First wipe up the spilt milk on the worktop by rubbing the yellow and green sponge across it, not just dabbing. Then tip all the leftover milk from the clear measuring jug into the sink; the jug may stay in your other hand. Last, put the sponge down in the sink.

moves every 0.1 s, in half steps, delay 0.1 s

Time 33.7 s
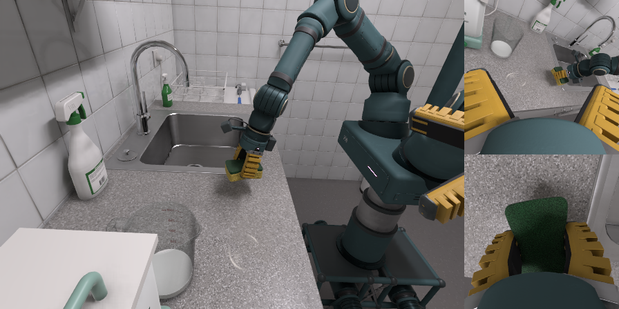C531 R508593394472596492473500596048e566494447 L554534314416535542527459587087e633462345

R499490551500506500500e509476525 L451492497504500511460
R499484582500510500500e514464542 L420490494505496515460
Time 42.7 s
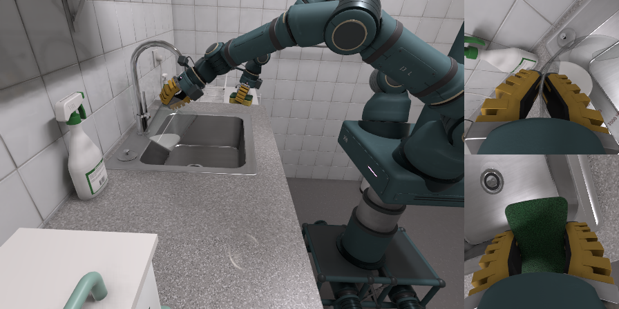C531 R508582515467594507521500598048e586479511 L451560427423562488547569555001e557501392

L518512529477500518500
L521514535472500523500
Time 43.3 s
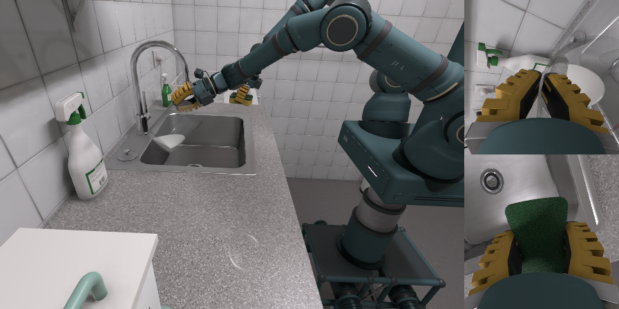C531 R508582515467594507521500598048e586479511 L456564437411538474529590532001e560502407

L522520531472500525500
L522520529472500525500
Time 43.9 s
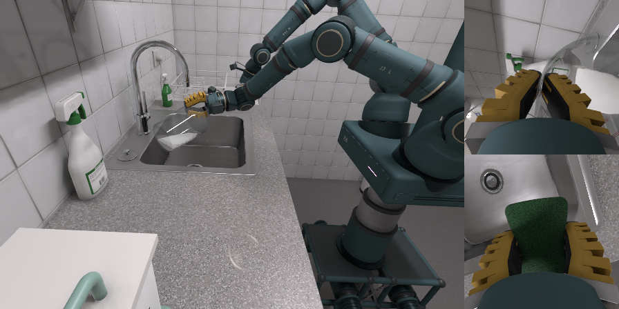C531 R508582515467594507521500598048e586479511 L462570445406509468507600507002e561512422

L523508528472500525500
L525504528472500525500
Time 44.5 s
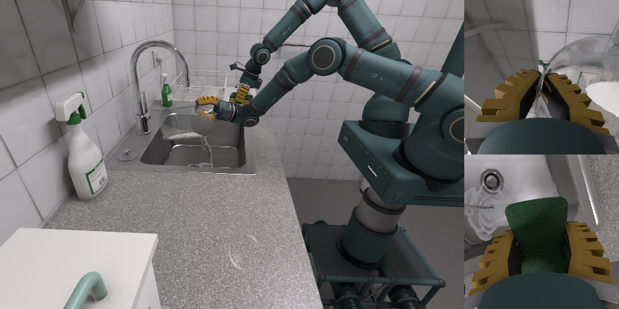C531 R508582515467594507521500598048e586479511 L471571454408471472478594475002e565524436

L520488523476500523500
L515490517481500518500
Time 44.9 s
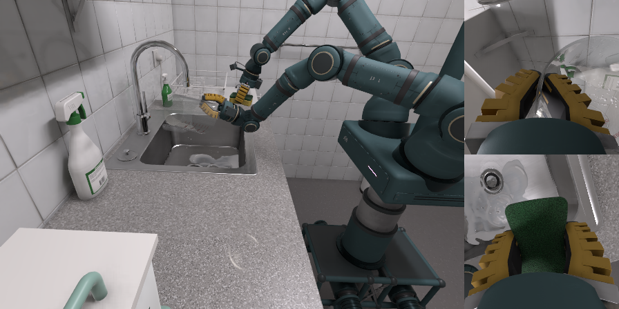C531 R508582515467594507521500598048e586479511 L475569459414455478466585460002e568530441

hold
hold
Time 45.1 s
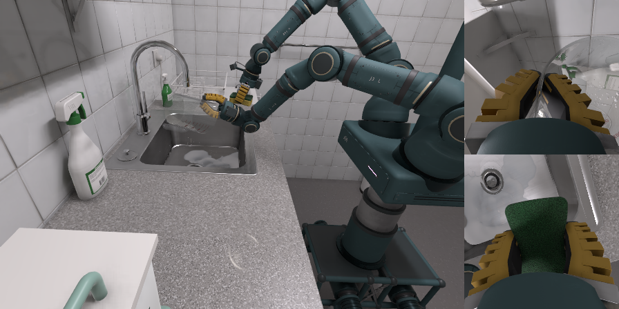C531 R508582515467594507521500598048e586479511 L475569459414454478465585460002e568530441

hold
hold
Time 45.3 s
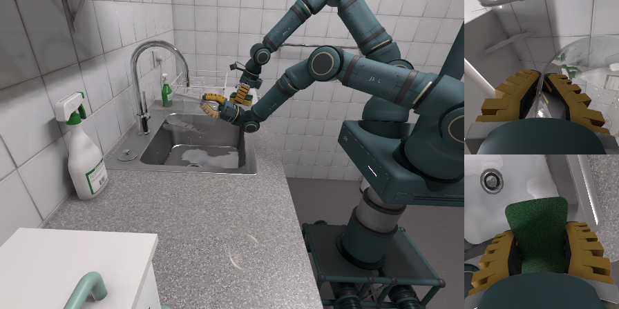C531 R508582515467594507521500598048e586479511 L475569459414455478465585460002e568530441

L494498491505500495500
R498502498 L489496482512500490500
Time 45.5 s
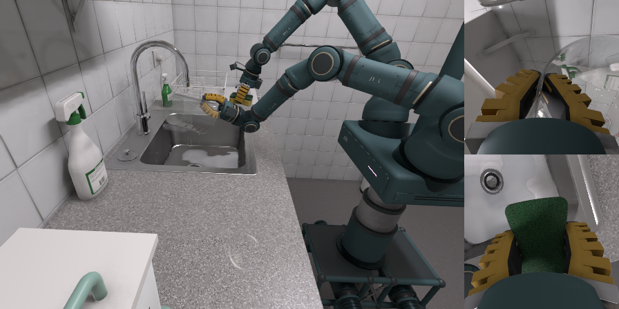C531 R508582515467594507521500598048e586479511 L475569459414455478466585461002e568530441

R480508491500498500500 L480492471521500482500
R458518481500494498500 L477492464526500477500
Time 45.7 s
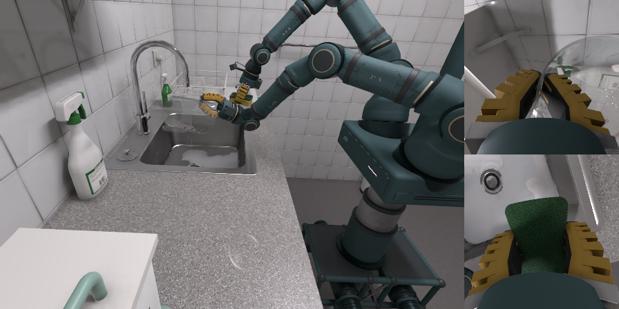C531 R507582515467594507521500598048e586479511 L473569457411461475470589466002e567528440

R434530472502492498500 L474492460530500474500
R416538465501492496500e432558482 L472492460529500472500
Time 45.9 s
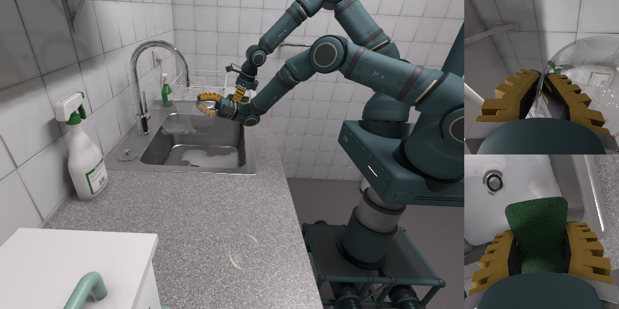C531 R502584513468594506519500598048e583481511 L471568453408471472478594475002e566523436

R412542463499490496500e429566480 L473492462529500472500
R418546464500490498500e434572486 L475492462530500474500
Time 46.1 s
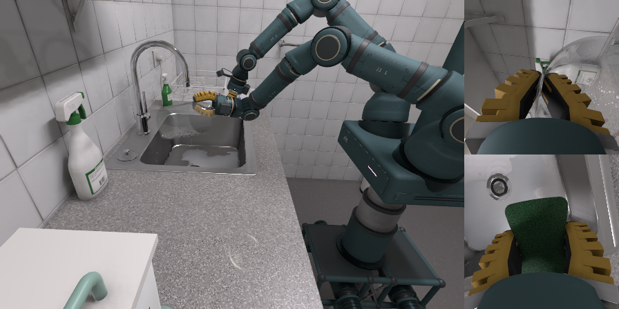C531 R493589509469595506516499599048e576487509 L468567449406484469488598485002e565517432

R431562470500492500500e440580497 L474490460530498474500
R445578478500496500500 L474492460530500474500
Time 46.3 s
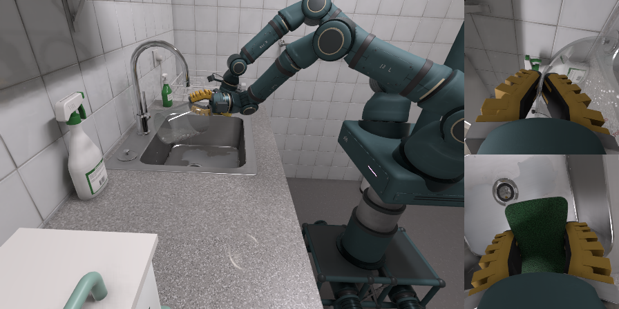C531 R485594505470595505512499599048e569495508 L465566445405496468497600497001e564512427

R463592486500498500500 L475490462530500474500
R476598492500498500500 L477492462530500474500
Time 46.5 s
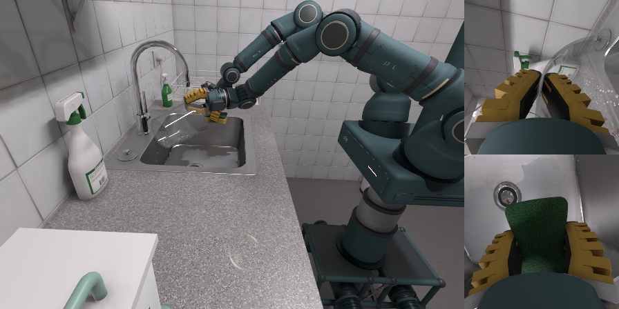C531 R480602503471596504511499599048e563504507 L462565441406508468506600508001e563508421

R485604497 L477490462529500472500
R490606500 L477492464529500472500
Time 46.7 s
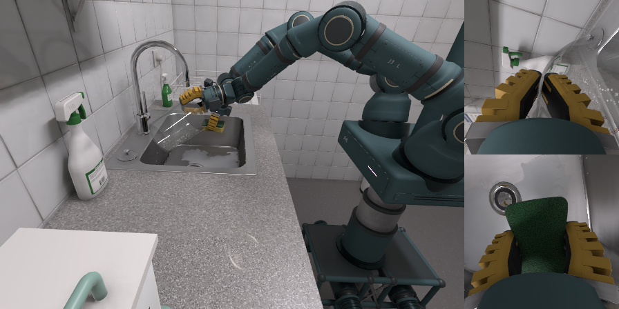C531 R478613503471596504510499599048e559512507 L460565437407521470516597518001e562504416

R494606501 L480492467530500474500
R496604503 L482494471530500474500
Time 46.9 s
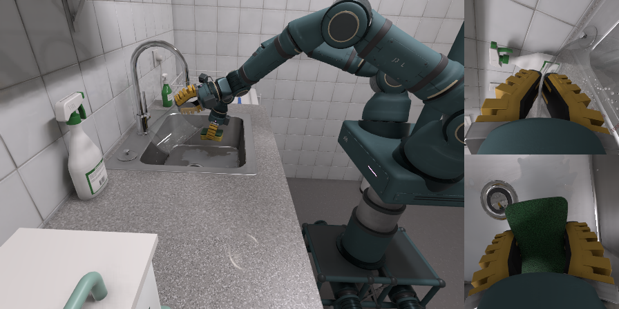C531 R476624502471596504510499599048e555520506 L458564433410533472525592529001e561501410

R496594501 L487494474530500474500
R498582500 L489496476530500474500
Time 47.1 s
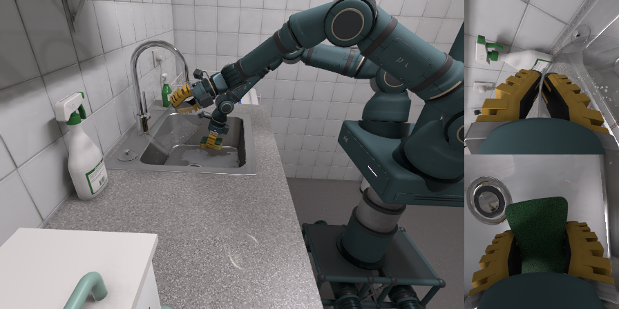C531 R476635503471596504510499599048e553529505 L456563430413544476533586538001e560499404

R498568500e492558489 L494496477532500474500
R498550500e494544489 L497496482530500474500
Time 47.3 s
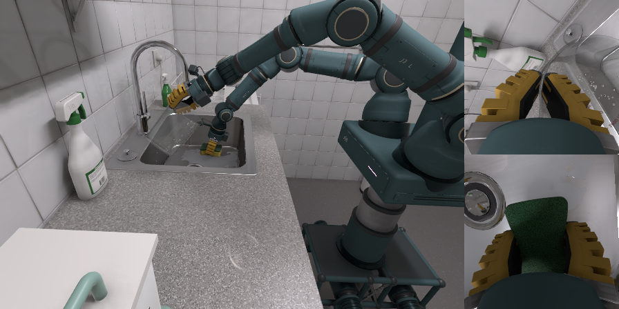C531 R476643503471596504510499599048e552537505 L455563427418554482541578547001e560498399

R500536498e497532492 L499496486532500474500e495496470
R500524500e499522496 L500498488528498477500e491510453
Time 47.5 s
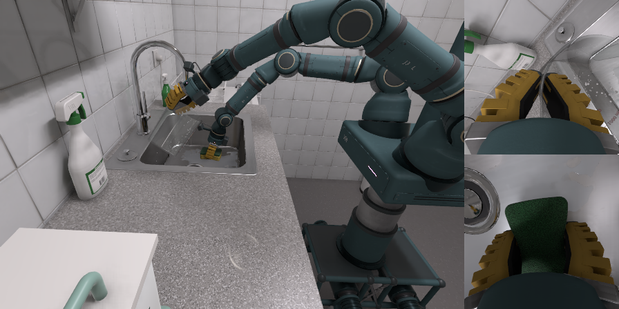C531 R476648503471596504510499599048e551542504 L455563426424564488548568556001e559498393

Re500512498 L501500494517500485500e490516459
R498502500
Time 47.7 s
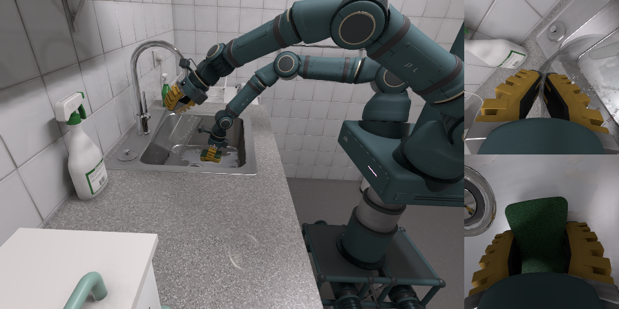C531 R476650503471595504510499599048e551545503 L455563425429570494552558562001e558499390

L500498500502500500500
R502500502
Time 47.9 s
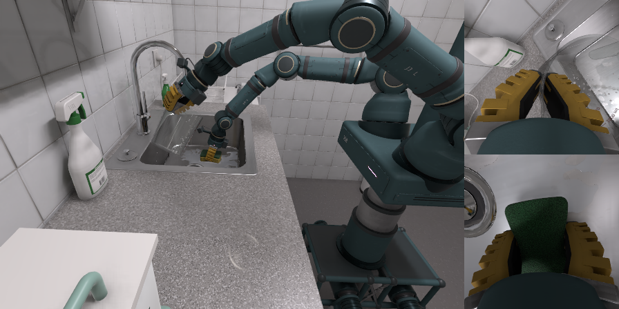C531 R475650503471595504510499599048e551545503 L454563424430571496554557563001e558500387

hold
hold
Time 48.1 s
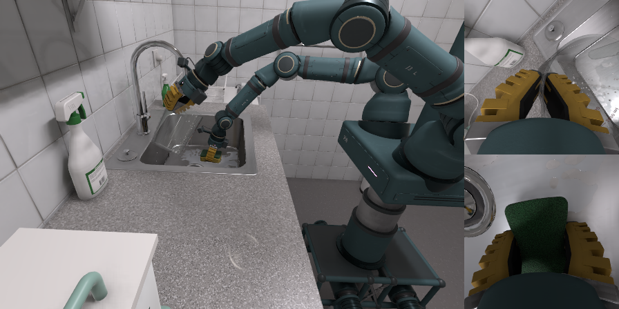C531 R476650503471595504510499599048e551545503 L454563425430571495553557563001e558500387

hold
R500500500500500500529 L501500496512500490500
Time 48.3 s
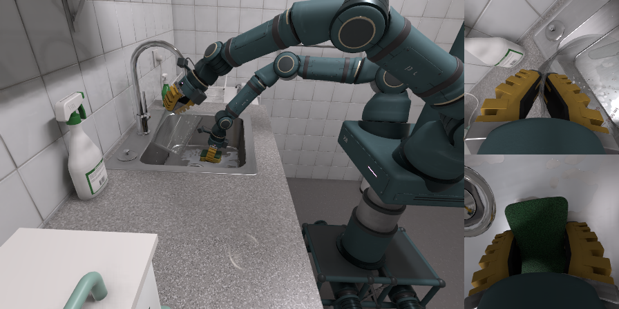C531 R476650503471595504510499599048e551545503 L454563424430571495553557563001e558500387

L502500491525500479500
L499500484532498474500
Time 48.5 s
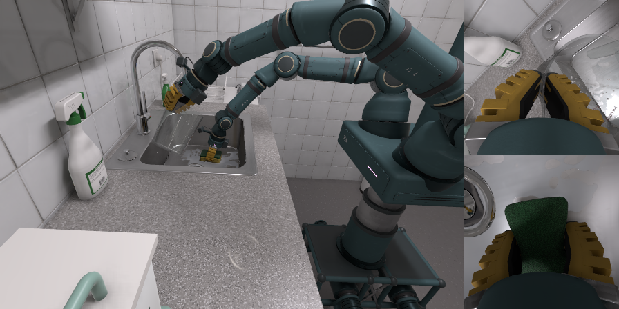C531 R476650503471595504510499599048e551545503 L455563424433574499556551566001e557500386

L499500486531498472500
L502498487531500472500
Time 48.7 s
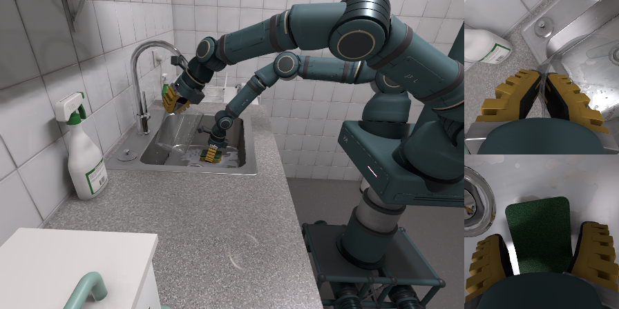C531 R476650503471595504510499599077e551545503 L455563423441580507559538571001e556503381

R500496500 L502500487532500474500
R500480500 L501498486532500474500
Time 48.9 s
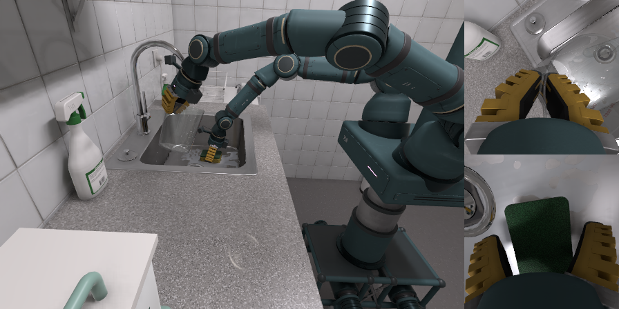C531 R476650503471596504510499599077e551545503 L455563422449584516562524574001e554507376

R500460500 L500500488532500474500
R500434502 L500500490527498479500
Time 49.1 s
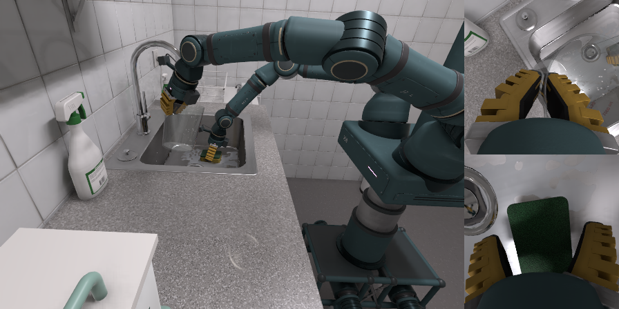C531 R476648503470595504510499599077e551544503 L455563420457586526564509577001e553511373

R502418500 L501500492519498484500
R504402499 L501498496511500492500
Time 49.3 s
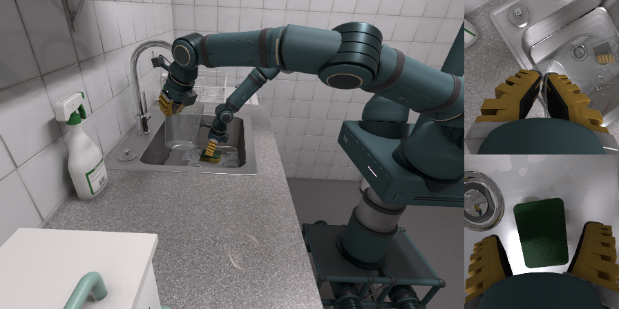C531 R476640503470595504510499599077e551538504 L455563419463587533563498577001e552515372

R506400499e518418507
R508396501e523414506 L502500500502500500500
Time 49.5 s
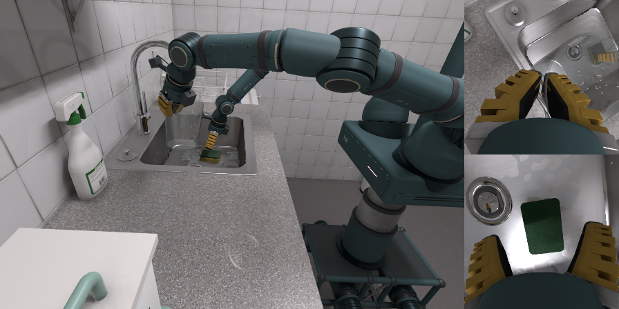C531 R476630503470595504510499599077e553529505 L455563419465586536563494577001e551517371

R512398498e530416507
R520398498500500502500e534414506 L500500500
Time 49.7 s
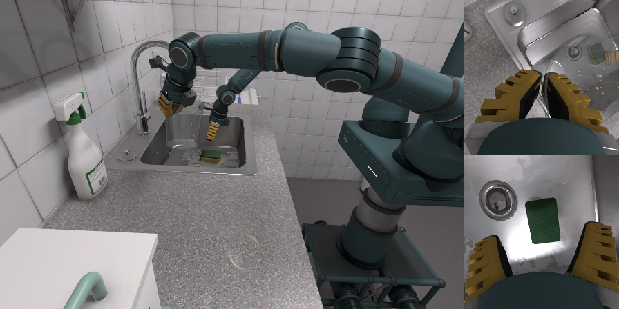C531 R477620503470595504510499599077e555520506 L455563419465586536563494577001e551517371

R530402497e540414505
R540406497499500504500e547412503
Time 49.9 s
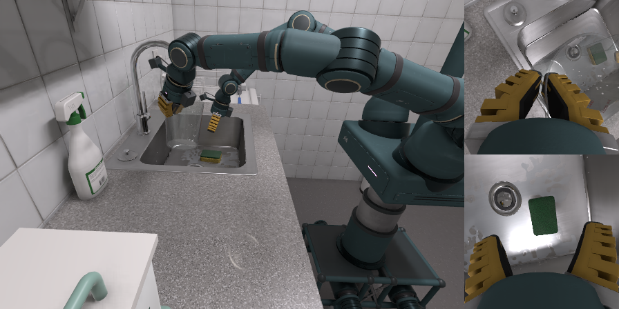C531 R479609502469595504510499599077e559511506 L455563419465586536563494577001e551517371

R548410495499500504500
R546426496501500504500
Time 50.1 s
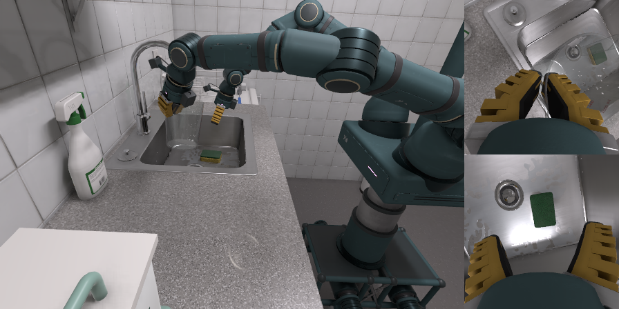C531 R484599502468595504510500599077e563502507 L455563419465586536563494577001e551517371

R534444496
R518472499500500500500
